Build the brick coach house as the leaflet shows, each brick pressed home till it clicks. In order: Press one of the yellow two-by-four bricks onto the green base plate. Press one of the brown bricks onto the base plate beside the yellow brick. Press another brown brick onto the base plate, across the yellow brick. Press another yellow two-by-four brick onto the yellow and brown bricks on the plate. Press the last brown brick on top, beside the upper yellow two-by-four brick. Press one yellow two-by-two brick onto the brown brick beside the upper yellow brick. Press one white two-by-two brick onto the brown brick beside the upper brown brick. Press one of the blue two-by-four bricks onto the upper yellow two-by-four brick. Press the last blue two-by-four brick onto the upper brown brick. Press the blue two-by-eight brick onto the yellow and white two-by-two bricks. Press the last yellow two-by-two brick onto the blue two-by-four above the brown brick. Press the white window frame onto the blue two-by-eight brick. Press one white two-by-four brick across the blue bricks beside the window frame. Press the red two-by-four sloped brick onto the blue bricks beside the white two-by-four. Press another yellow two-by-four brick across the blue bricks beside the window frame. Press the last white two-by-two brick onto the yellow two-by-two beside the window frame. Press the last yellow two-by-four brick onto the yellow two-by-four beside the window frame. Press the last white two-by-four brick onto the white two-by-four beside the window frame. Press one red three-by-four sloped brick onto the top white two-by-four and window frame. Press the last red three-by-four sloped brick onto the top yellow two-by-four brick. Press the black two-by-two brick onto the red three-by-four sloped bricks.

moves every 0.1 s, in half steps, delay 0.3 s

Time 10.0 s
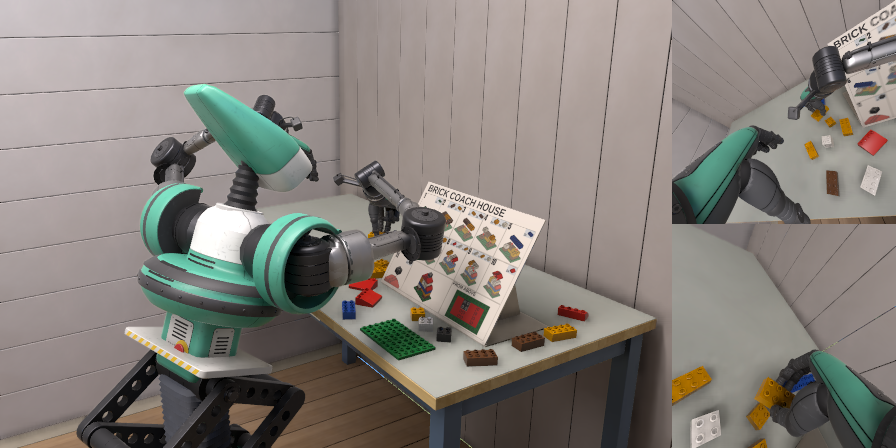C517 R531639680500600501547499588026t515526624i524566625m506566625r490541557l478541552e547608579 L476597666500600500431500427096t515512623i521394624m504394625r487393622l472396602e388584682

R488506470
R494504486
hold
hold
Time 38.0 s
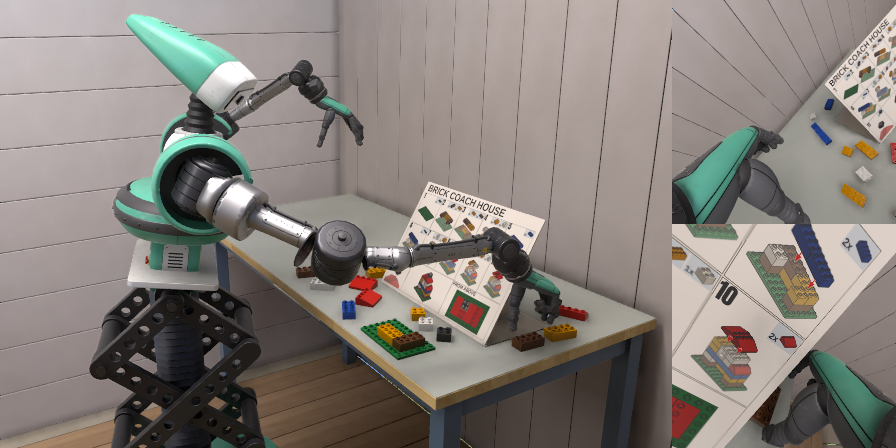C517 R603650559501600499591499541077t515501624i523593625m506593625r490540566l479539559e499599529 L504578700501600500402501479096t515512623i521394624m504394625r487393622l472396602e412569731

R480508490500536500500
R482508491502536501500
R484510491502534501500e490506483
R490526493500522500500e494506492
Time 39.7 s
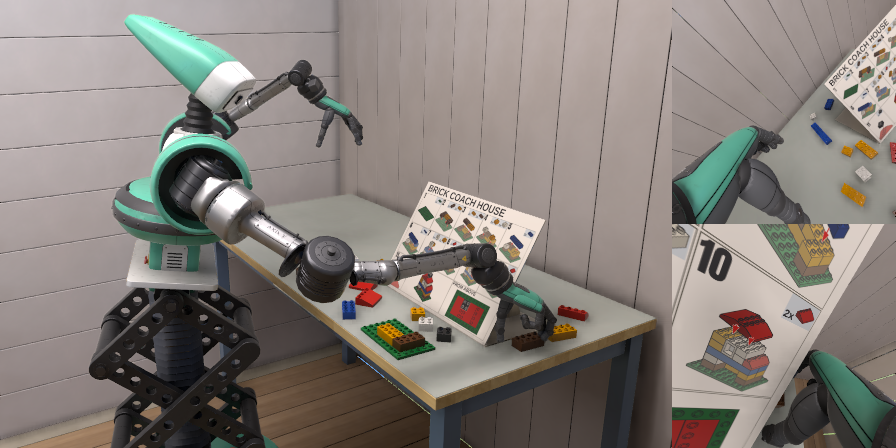C517 R598657556504600501600496506077t515501624i524593625m506593625r490540566l479539559e494605521 L503577701501600500402501479096t515512623i521394624m504394625r487393622l472396602e412569731

hold
hold
R500500500500500500500i501501500
hold
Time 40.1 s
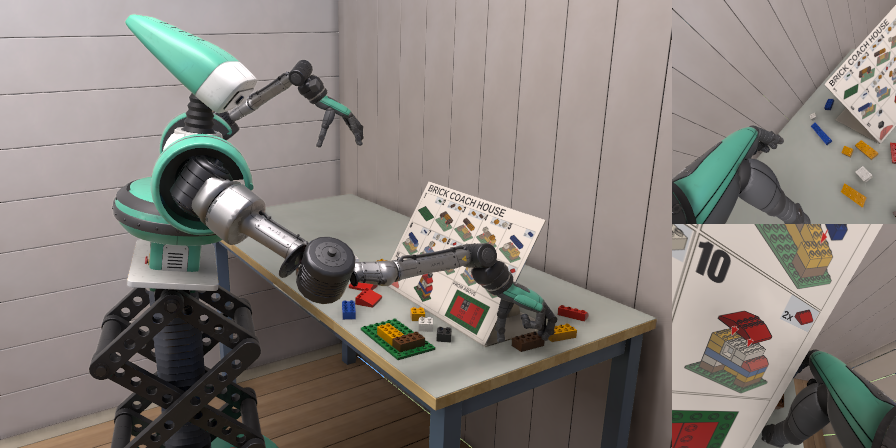C517 R598657556504600501600496505076t515501624i524592626m506593625r490540566l479539559e494605521 L503577701501600500402501479096t515512623i521394624m504394625r487393622l472396602e413569731

hold
Ri500501500
R500500500500500500500
hold
Ri500501499
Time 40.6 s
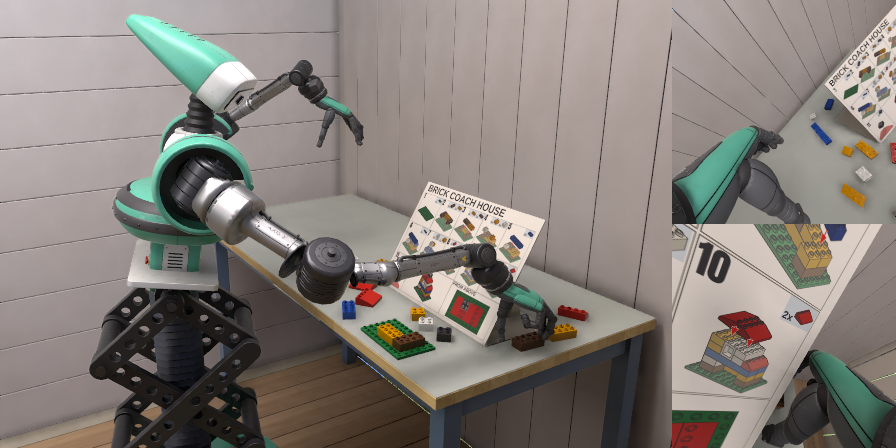C517 R598657556505600501600495505077t515501624i524592626m506593625r490540566l479539559e493605521 L503577700501600500402501479096t515512623i521394624m504394625r487393622l472396602e413569731

hold
Rt500497500i499504499m500503500
Rt500494500i499508500m500506500
Rt500495500i499508500
Ri500503500
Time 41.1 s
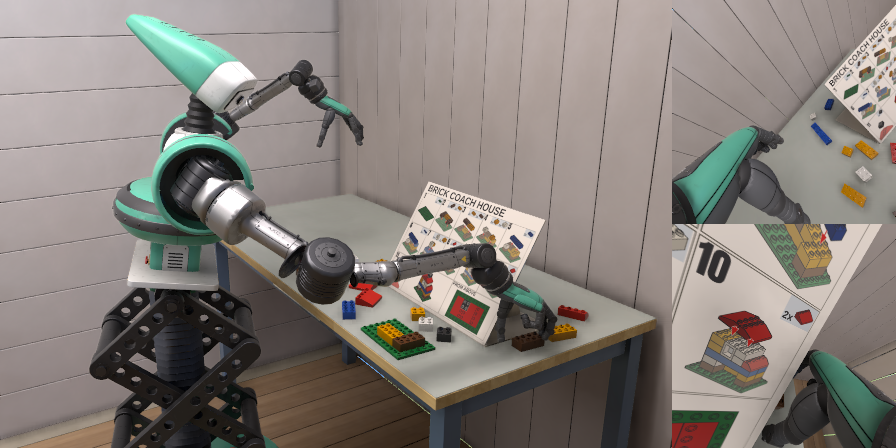C517 R598657556505600501600495505077t515501624i524593625m506593625r490540566l479539559e493605521 L504577700501600500402501479096t515512623i521394624m504394625r487393622l472396602e413569731

Ri500498500
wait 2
R496506499497498510500t500505500i500494500m500495500
R492508498497498518500
R494492498498498516500i500498500m500495500
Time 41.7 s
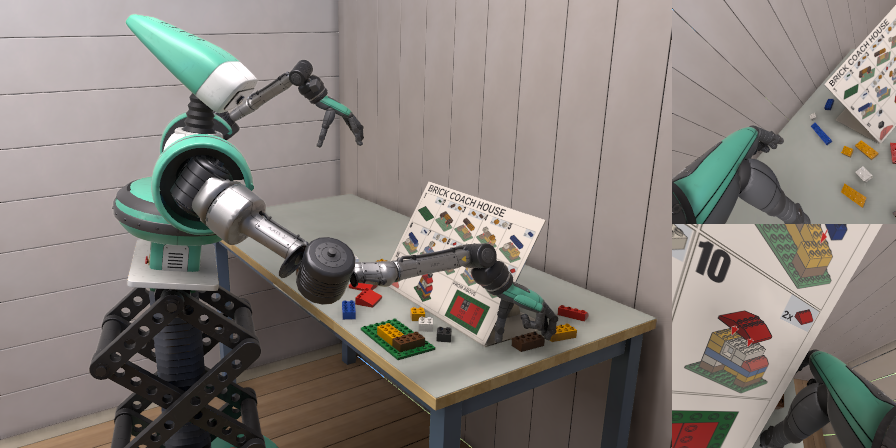C517 R598657556505600501600495505088t515495624i523599625m506598625r490540566l479539559e493605521 L504577700501600500402501479096t515512623i521394624m504394625r487393622l472396602e413569731

R494480498t500505501i500494502r500500499
R498474499r500500498l500500498
R500478500t500500499i500497500r499500500l500500501
Rt500498499r500500501l500500501
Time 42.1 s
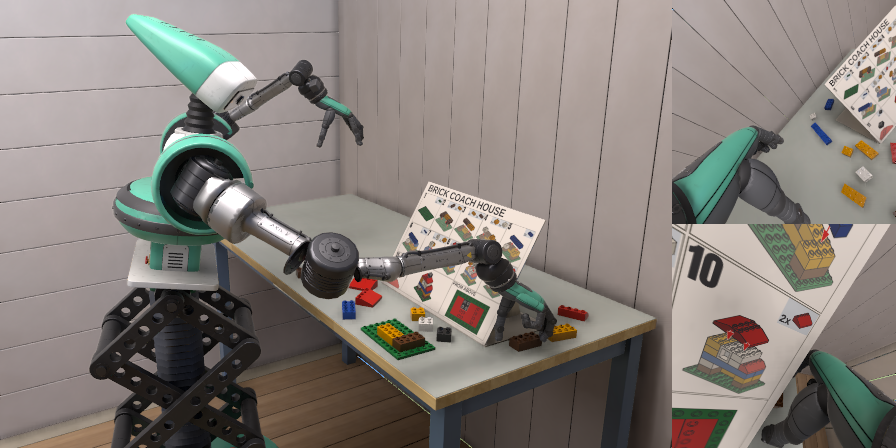C517 R597656556496600500600504507080t515500624i523596625m506593625r490540566l479539559e495603523 L504578701501600500402501479096t515512623i521394624m504394625r487393622l472396602e413569731

R500496500l500500501
hold
hold
hold
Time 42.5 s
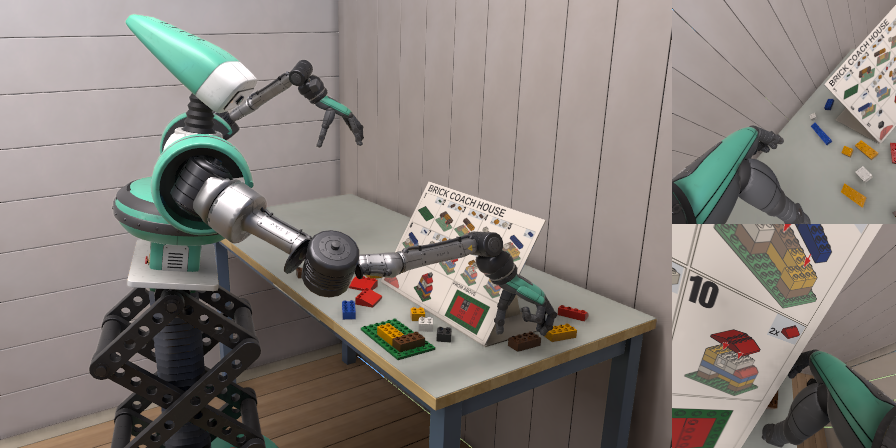C517 R597653556496600499600504507076t515501624i523592625m506593625r490540566l479539560e496602523 L503578700501600500402501479096t515512623i521394624m504394625r487393622l472396602e413569731

R502494480501498498500
R502488465499496496500
R502480480500498494500
R499480512502502494500
R500490529
R500504523501502498500
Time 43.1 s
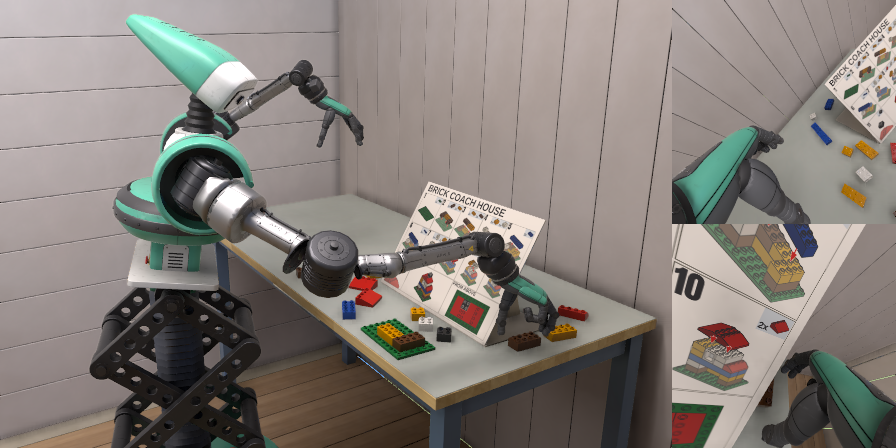C517 R597652553497600499600503508077t515501624i523592625m506593625r490540566l479539560e495602520 L504578701501600500402501479096t515512623i521394624m504394625r487393622l472396602e413569731

R501508511
R499504502
hold
hold
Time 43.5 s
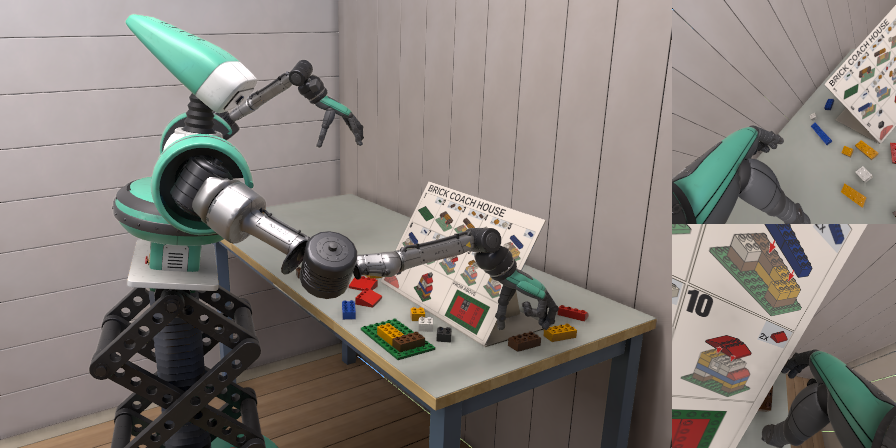C517 R597650556500600500600500507077t515501624i523592625m506593625r490540566l479539560e495602521 L503578701501600500402501479096t515512623i521394624m504394625r487393622l472396602e412569731

hold
R503502503500488500500
R508506508500474500500
R510508509500466500500
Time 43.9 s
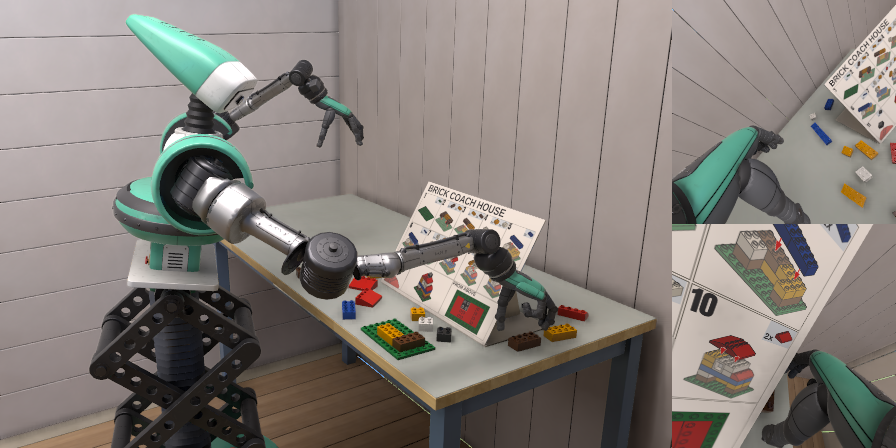C517 R597650556500600500600500507077t515501624i523592625m506593625r490540566l479539560e495602521 L504577700501600500402501479096t515512623i521394624m504394625r487393622l472396602e413569731

R510508509498466499500
R510508509498466499500
R509510511501468498500
R507524506500478500500
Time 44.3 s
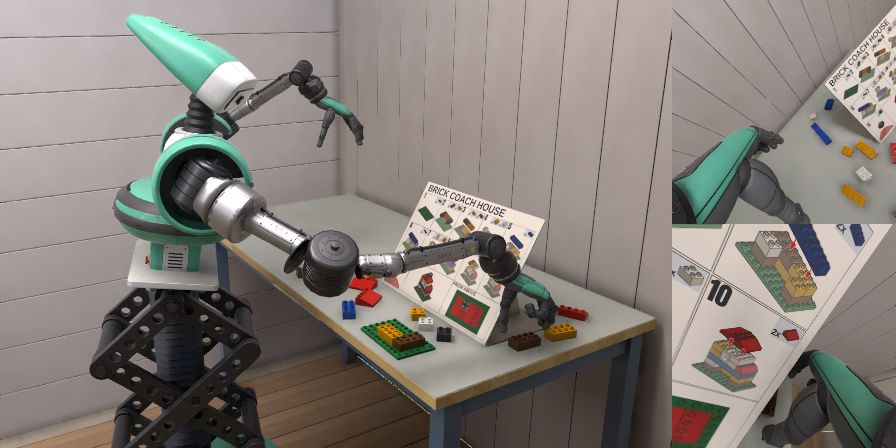C517 R599652557500600500597500524077t515501624i523592625m506593625r490540566l479539560e496602522 L504578700501600500402501479096t515512623i521394624m504394625r487393622l472396602e412569731

R502538501
R500534500500498500500
R498520499
R500506500
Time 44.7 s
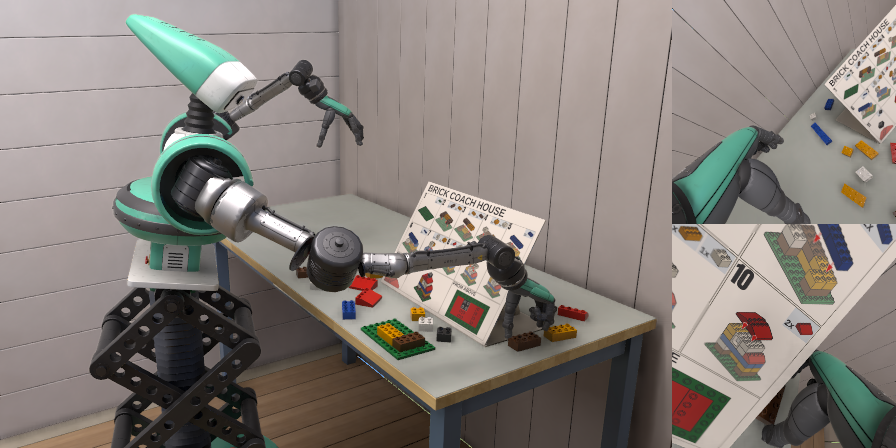C517 R600655559500600499591500541077t515501624i523592625m506593625r490540566l479539560e498602526 L504578700501600500402501479096t515512623i521394624m504394625r487393622l472396602e413569731

R500502500
hold
hold
Rt500506500i500493500m500494500
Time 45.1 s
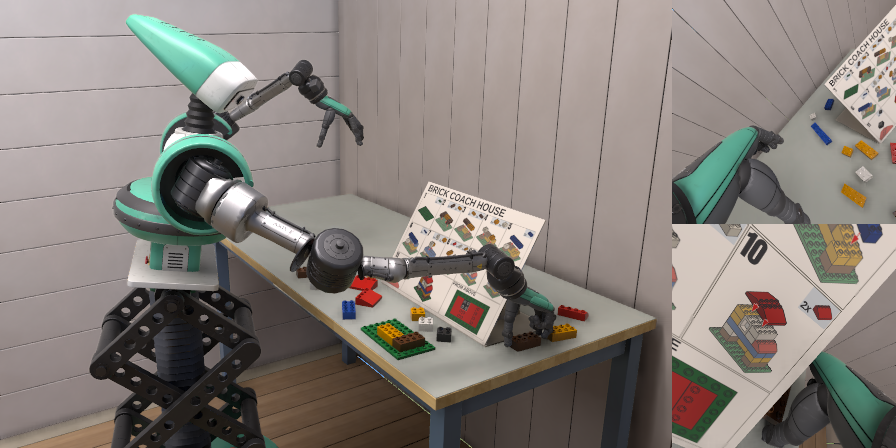C517 R600659559501600500591500541077t515501624i523592625m506593625r490540566l479539560e498603528 L504577700501600500402501479096t515512623i521394624m504394625r487393622l472396602e413569731

R498500501t500512500i500488500m500489500
Rt500513500i500487500m500488500
Rt500504500i500498500m500498500
Rt501519499i500492500m500493499r500500498l500500498
Rt502536494i499484499m500486497r500500497l501500497
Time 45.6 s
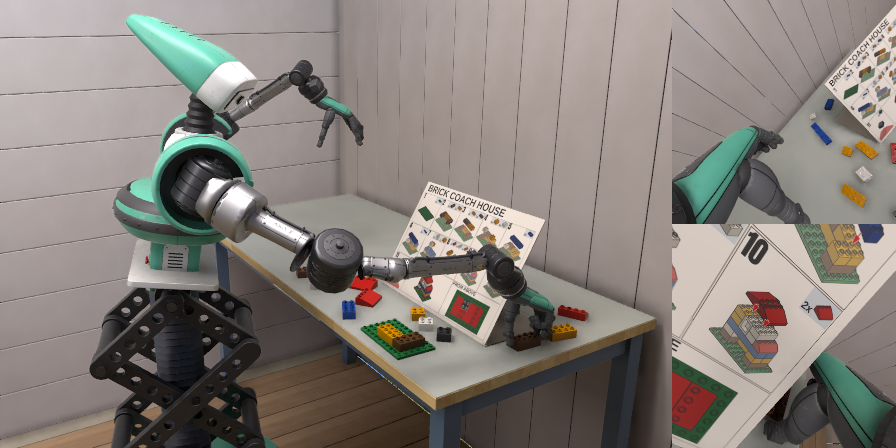C517 R600659559501600500591500541062t515508624i523584625m506585625r490540566l479539560e498603528 L504578700501600500402501479096t515512623i521394624m504394625r487393622l472396602e413569731

Rt503543489i498478497m500481495
R500494500m500481495r500500497l501501497
R500484500t504543488i498475496m499478495r500500497
R495470495t504542488l500500498
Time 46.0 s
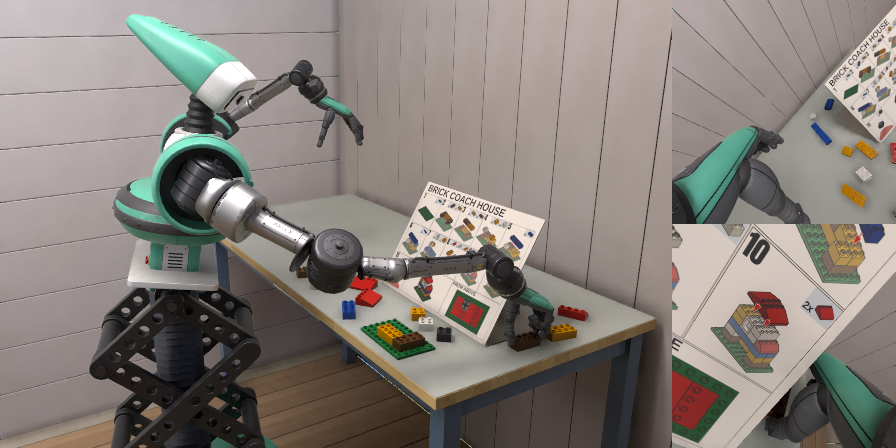C517 R600659559501600500591500541058t515511625i524584626m506584625r490540564l479539557e498603528 L504578700501600500402501479096t515512623i521394624m504394625r487393622l472396602e413569731

R484458483500504500500t504539489i499476496m500479495r500500497l500500498
R464454465502506501500t503535491i499480497m500482496l500500498e472492430
R445456445502508501500t502532494i499482498m500484497r500500497l500501498
R423460433502510501500t502529495i498484498m499486497l500501498
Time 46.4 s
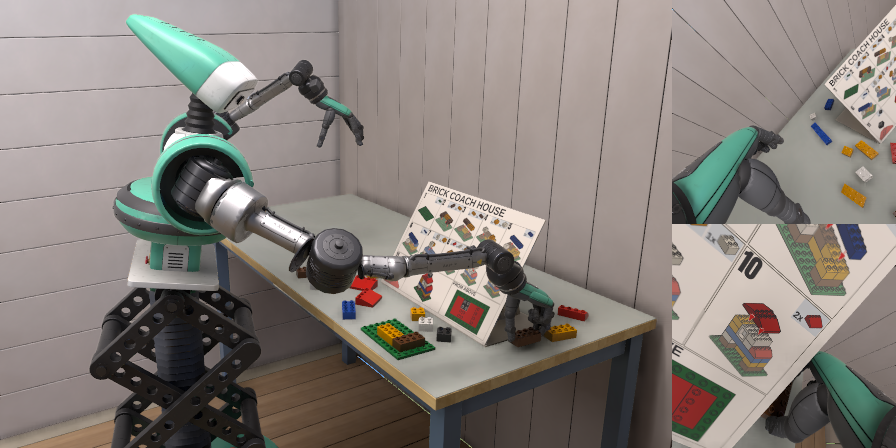C517 R599654558501600499591500541057t515511625i524583626m506584625r490540560l479540554e496602524 L504578701500600500402500479096t515512623i521394624m504394625r487393622l472396602e413569731

R411460431502510501500t502526495i498485498m500487497r499501498
R400464451t502525496i499486498m500488498l500501499
R390472479t502524496l500501499
R385482517499494502500t502528495i499484498m500486497r500501499
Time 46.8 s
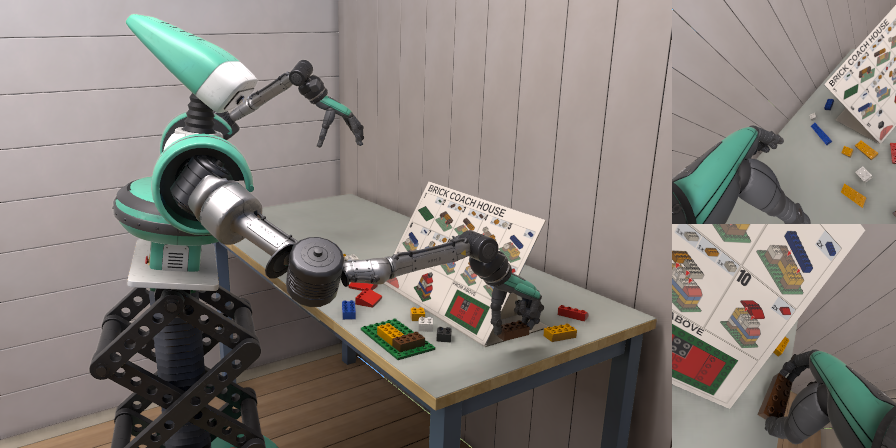C517 R588647548502600500594498535058t515511625i524583625m506584625r491540558l479541552e489601510 L504578700500600500402500479096t515512623i521394624m504394625r487393622l472396602e412569731

R387490547501488504500t502530494
R394496566501484502500t502531494i498483498m499485497r500502499
R400502576501484502500
R402508580501486502500
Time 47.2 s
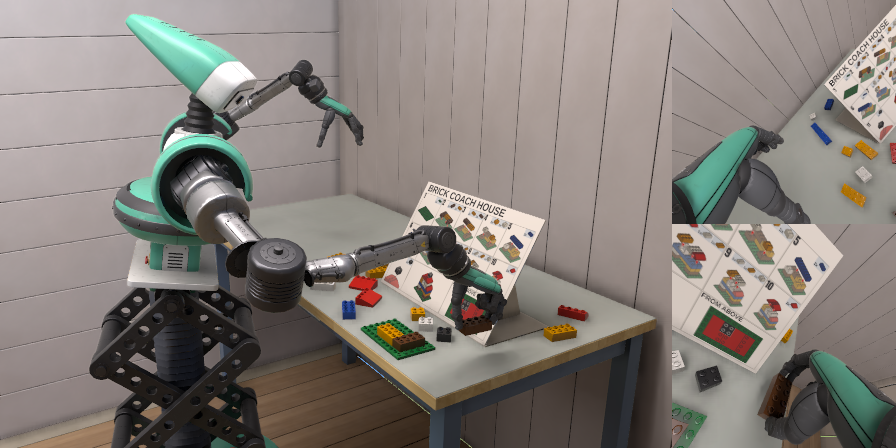C517 R564641548502600499593498537058t516510624i524583625m507583625r490542556l478542551e471594490 L503577700501600500402500479096t515512623i521394624m504394625r487393622l472396602e412569731

R404510581501490502500i499483498e493498496
R409512578499492502500e499506502
R417514574
R427518567
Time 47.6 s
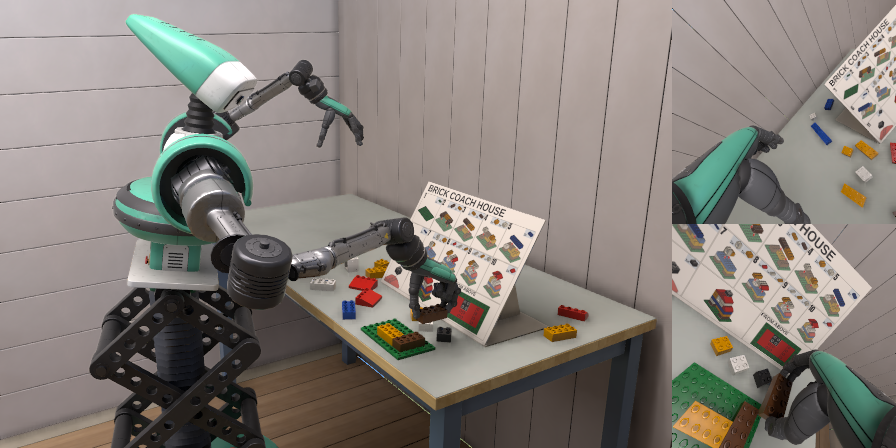C517 R547642561501600500589499545058t516510624i523583625m506583625r490543556l478542551e468592488 L504578700500600500402500479096t515512623i521394624m504394625r487393622l472396602e412569731

R441520556502502501500
R459516540
R474516526
R486510513
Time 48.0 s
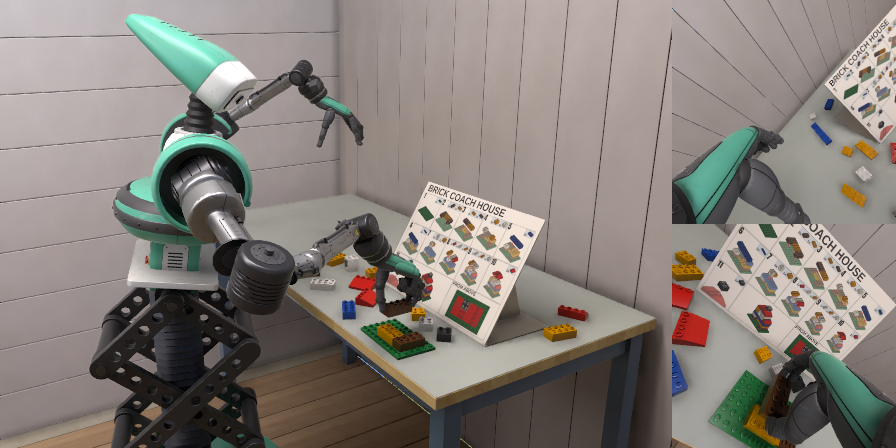C517 R531645575501600499588499547058t516510624i523583625m506583625r490543556l478542551e468595489 L503578700501600500402501479096t515512623i521394624m504394625r487393622l472396602e412569731

hold
hold
hold
hold
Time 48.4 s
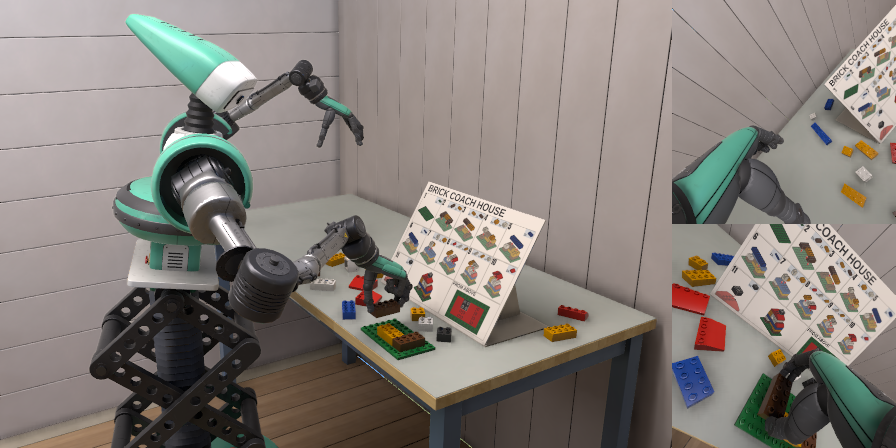C517 R527648580501600500589499546058t516510624i523583625m506583625r490543556l478542551e469599491 L504578700501600500402501479096t515512623i521394624m504394625r487393622l472396602e412569731

hold
R502510499498502499500
R502522499498504499500
R502528499498504499500
R501526498
R501524496
R501522496
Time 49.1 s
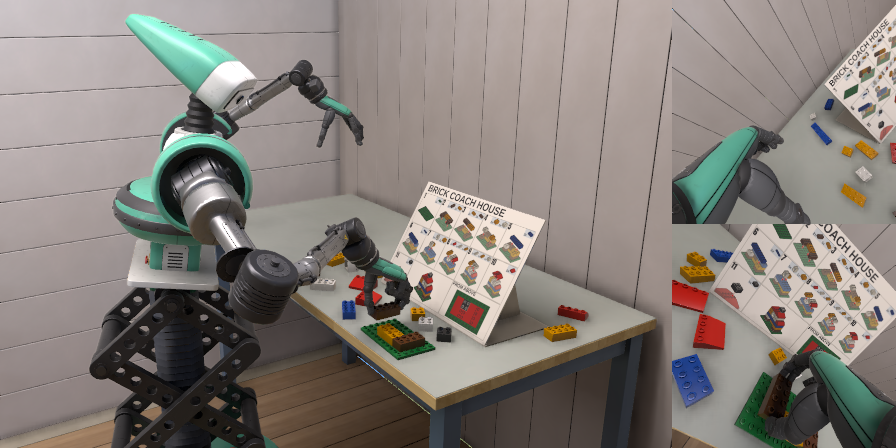C517 R527650580501600499589499545058t516510624i523583625m506583625r490543556l478542551e469600491 L503578700501600500402501479096t515512623i521394624m504394625r487393622l472396602e412569731

R501516498
R500508500
R500504500
R500504500
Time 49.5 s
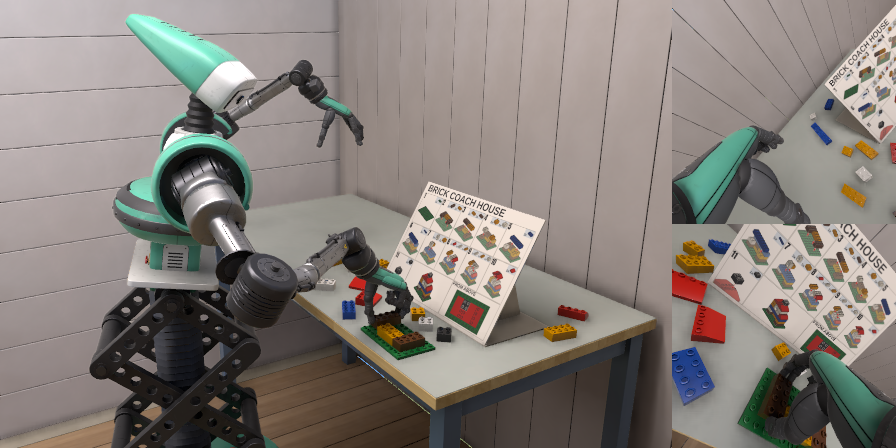C517 R527656579502600498590499544058t516510624i523583625m506583625r490543556l478542551e468602492 L504578700501600500402501479096t515512623i521394624m504394625r487393622l472396602e412569731

R500504500
hold
hold
hold
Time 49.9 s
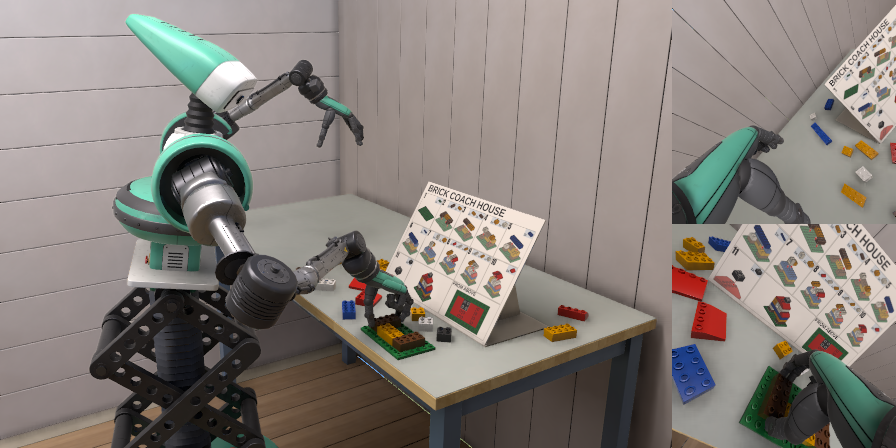C517 R527657579502600498590499544058t516510624i523583625m506583625r490543556l478542551e468602492 L504578700501600500402501479096t515512623i521394624m504394625r487393622l472396602e412569731

hold
R500504500
R500510500
R500514500
R500518500
R501522498
R499526498
R499526498
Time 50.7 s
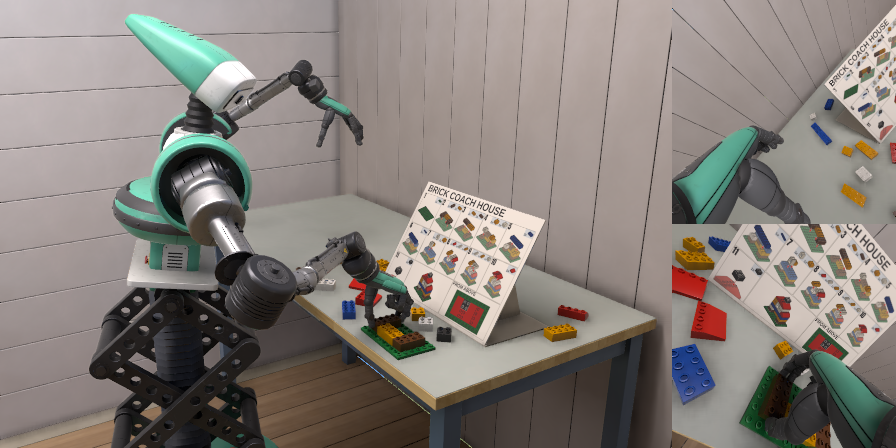C517 R528657579502600499590499544058t515510624i523582625m506583625r490543556l478542551e468603492 L503577700501600500402501479096t515512623i521394624m504394625r487393622l472396602e412569731

R499526498
R499526498
hold
hold
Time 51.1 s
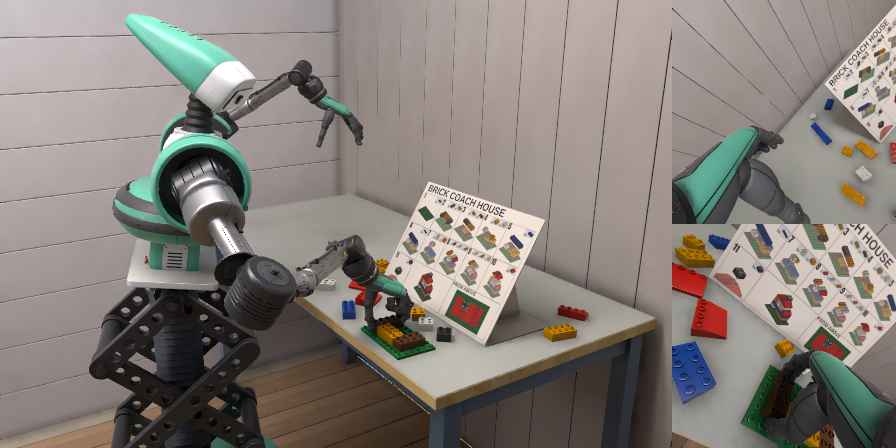C517 R528659579502600499590498544058t515509624i523582625m506582625r490543556l478542551e467603492 L503577700501600500402501479096t515512623i521394624m504394625r487393622l472396602e412569731

Rt502525497i500488499m500490498
R499524498t500509500i500496500m500496500
R499522498t500499500i500501500m500501500
R499520498t500499500i500502500m500501500
R497512495t500499500i500503500m500502500
R497500495t501499500i500504500m500503500
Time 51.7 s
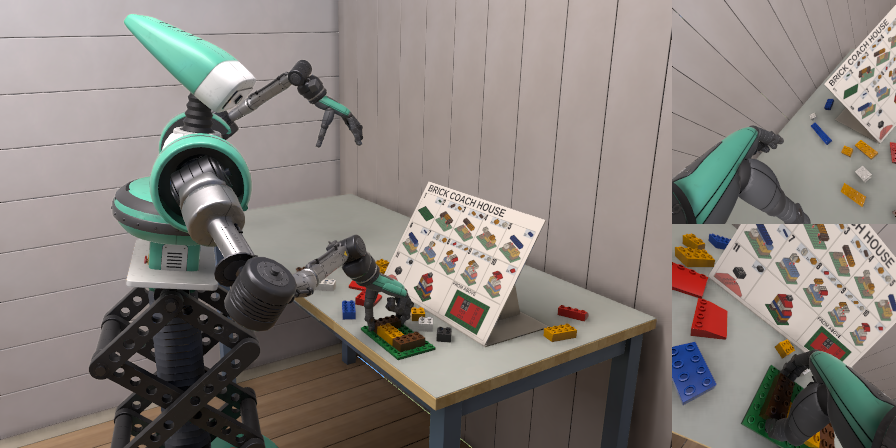C517 R528659579502600499590499544058t515509624i523582625m506582625r490543556l478542551e468604493 L503577701501600500402501479096t515512623i521394624m504394625r487393622l472396602e412569731

R499476496t501494500i500507500m500506500r500499501l500499501
R499450504t501489500i500512500m500513500r500499502
R490440535500498500500t500487500i501515500m501516500r500498506l501498505
R480450571t500488500i501513500m501514501r500499504l501499504e541532545
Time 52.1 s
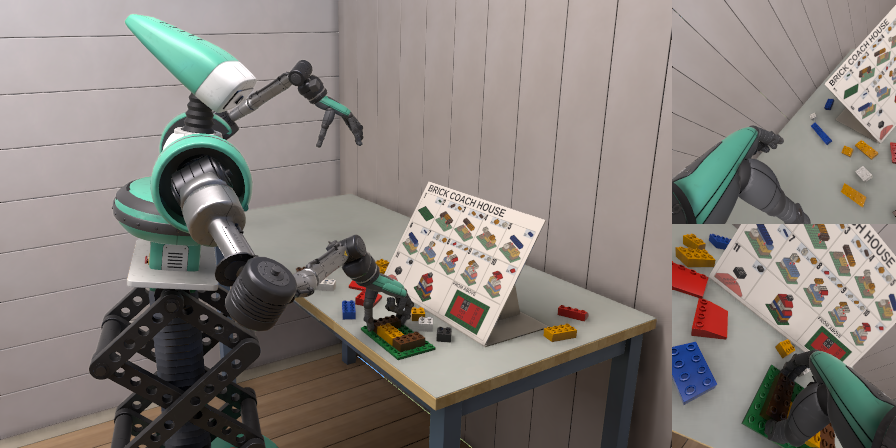C517 R527659579501600499590499544063t514507624i523585625m506585625r490543556l478542551e467604492 L503578701501600500402501479096t515512623i521394624m504394625r487393622l472396602e412569731

R473464603500496500500m501507500r500499507l501498504
R471474617500494500500m500502500l500500504
R470480622r500499503l500500504
R468482622500496500500r500500502l500500502
